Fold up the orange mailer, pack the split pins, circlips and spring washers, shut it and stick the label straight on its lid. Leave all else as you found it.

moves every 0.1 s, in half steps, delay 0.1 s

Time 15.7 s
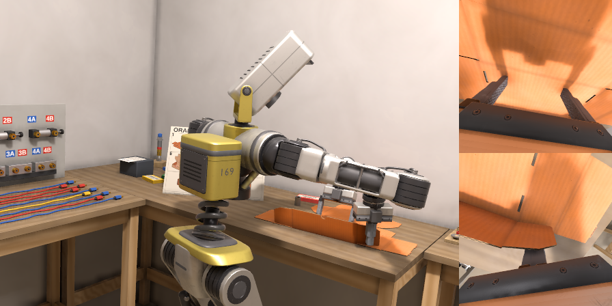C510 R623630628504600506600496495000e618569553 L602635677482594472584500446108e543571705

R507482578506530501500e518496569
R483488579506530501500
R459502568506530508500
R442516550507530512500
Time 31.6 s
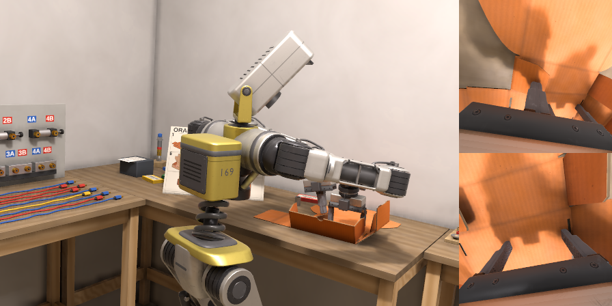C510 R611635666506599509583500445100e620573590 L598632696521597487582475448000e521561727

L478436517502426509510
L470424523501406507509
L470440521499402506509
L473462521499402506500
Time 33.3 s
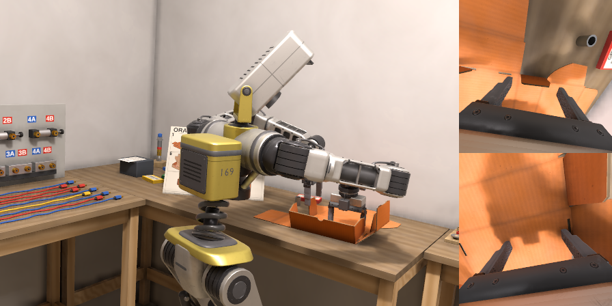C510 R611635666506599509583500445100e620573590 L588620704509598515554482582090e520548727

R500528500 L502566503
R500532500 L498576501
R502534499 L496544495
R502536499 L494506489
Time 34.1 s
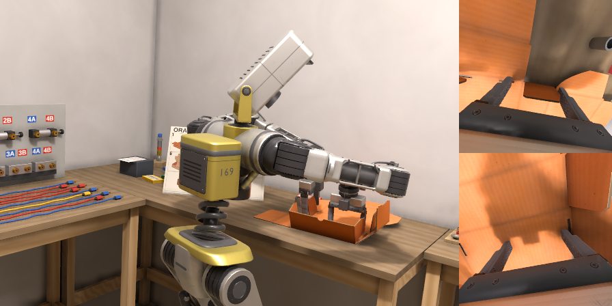C510 R611635666506599509583500445100e620573590 L585626701510598515554482582092e520551727

L477470464478500514500
L477480464478500514500
L479482463478502517500
R502532499 L473484455475502520500
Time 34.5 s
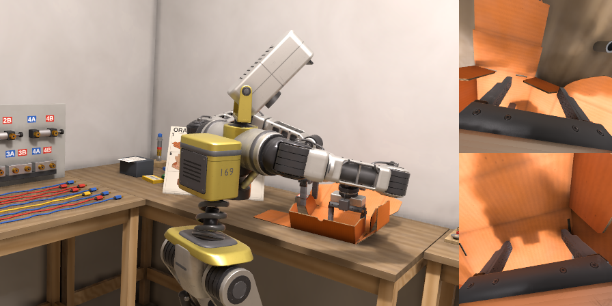C510 R611635666506599509584500445100e620573590 L581619695503600503554496584092e519549728

R502524499 L463488443470502521500
R502522499 L464496447474502518500
R500520500 L478506469
hold
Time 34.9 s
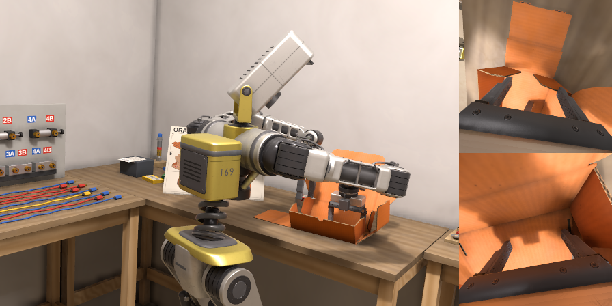C510 R611635666506599509584500445100e620573590 L575614686492599488555514582091e518550729

hold
hold
R492476481498500501474
R482432461497500502460
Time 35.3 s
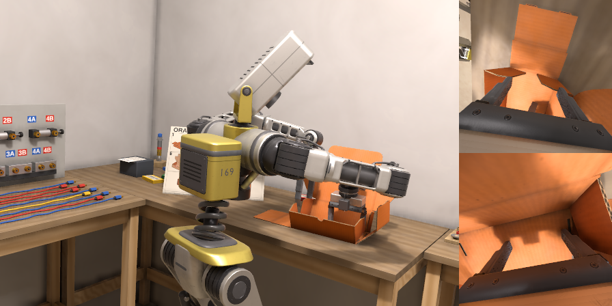C510 R611635665506599508584500445100e620572589 L575614686492599487555515582090e518550728

R480402445497500502460
R480408429497500502460
R484434408495502504460
R489460392494500502473
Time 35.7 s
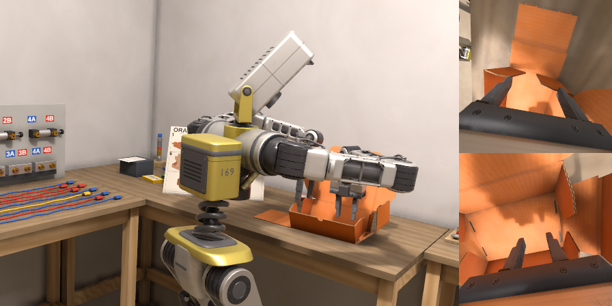C510 R607617652504600506584500445016e623565576 L576614686492599487555515582090e518550729

R508484390494500502500
R528498402495500504500e485492400
R527514444e488496436
R515522486
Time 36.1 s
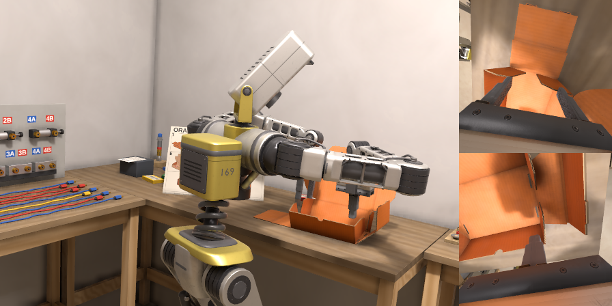C510 R609614631502600504583500445000e620563558 L576614686492599487555515582090e518549729

R516518521
R523510536 L495512496497500502490
R526514540 L489516486501500502500
R524516537 L482520474508498497496
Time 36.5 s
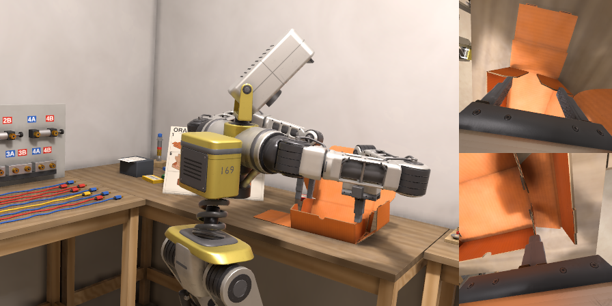C510 R613617635502600503583500445000e621564563 L575615685492599487555515582080e518549728

R516514523 L482526474515500491500
R509508508 L486528483519500488500
R508482504 L493522491512500493500
R515452506501500502500 L498514497504500499500
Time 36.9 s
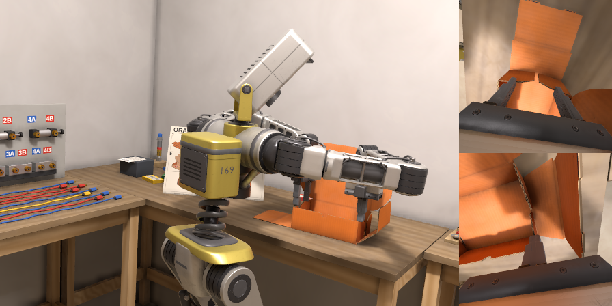C510 R616617639502600503583500445000e622564566 L572618681501600500555500584076e519547728

R531418511506500511500
R554408511512500521515
R580432499515500529500
R598468482516500531521
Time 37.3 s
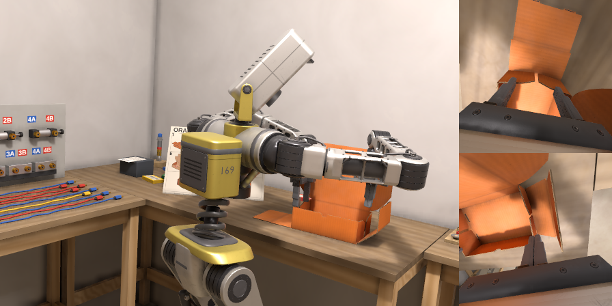C510 R624601641491599508583512445015e622560565 L572618681501600501555499584076e519547727

R603508470515500529500
R594540467513498523525
R561580478507500512500e499526498
R527604489502500503500 Le504498495
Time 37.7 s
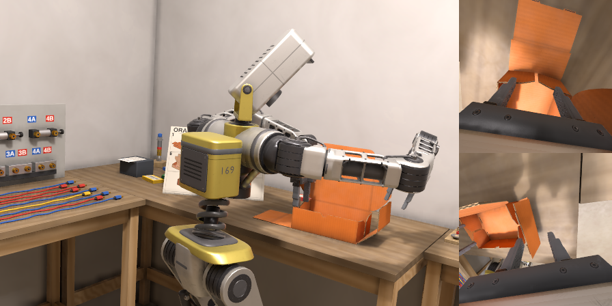C510 R644604635472594518579534448061e622564564 L572618681501600501555499584076e519547727

R509576495
hold
R501504502
hold
